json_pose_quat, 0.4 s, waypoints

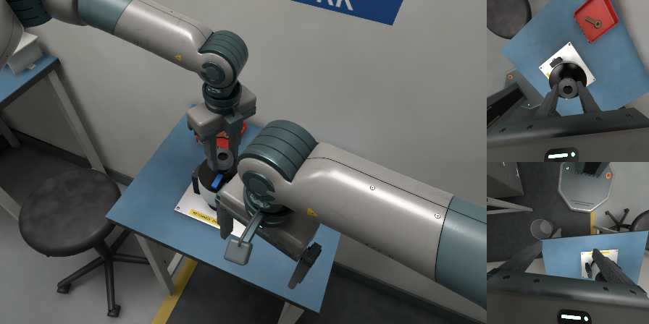R 438 -119 229, 0 0 -100, 0 100 0, 128. L 587 81 180, 0 0 -100, 96 -26 0, 45. Base. Camera 240 -208 766, 50 34 -80, 60 -80 4
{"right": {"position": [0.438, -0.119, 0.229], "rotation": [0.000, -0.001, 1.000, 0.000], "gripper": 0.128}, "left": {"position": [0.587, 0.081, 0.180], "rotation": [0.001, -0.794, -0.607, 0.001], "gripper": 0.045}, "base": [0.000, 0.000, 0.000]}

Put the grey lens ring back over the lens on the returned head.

{"right": {"position": [0.438, -0.120, 0.229], "rotation": [0.000, 0.000, 1.000, 0.000]}, "left": {"position": [0.587, 0.081, 0.164], "rotation": [0.001, -0.794, -0.607, 0.000], "gripper": 0.035}}
